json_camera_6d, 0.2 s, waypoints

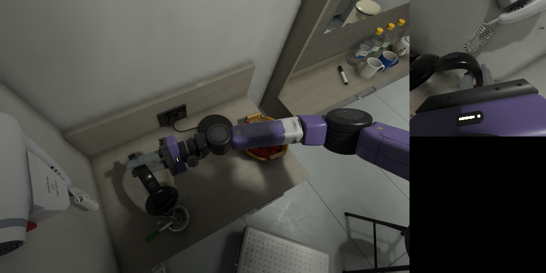R -205 93 592, -95 32 -5, -24 -79 -56, 22. Camera 806, 2 -47 -88
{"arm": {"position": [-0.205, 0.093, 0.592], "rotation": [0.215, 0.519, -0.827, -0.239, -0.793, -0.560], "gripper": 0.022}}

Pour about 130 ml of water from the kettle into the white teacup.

{"arm": {"position": [-0.205, 0.091, 0.590], "rotation": [0.207, 0.506, -0.837, -0.254, -0.799, -0.545], "gripper": 0.000}}
